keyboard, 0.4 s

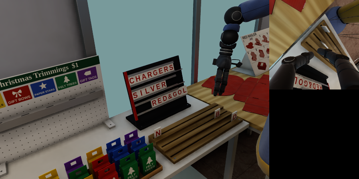R 377 505 967, -22 95 -22, -22 -27 -94, 30, tips 0 -12 176, 15 19 178, -15 62 178. Camera 627, -4 43 90, 100 9 0

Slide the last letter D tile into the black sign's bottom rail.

> d50 f21 s65 i5 q3
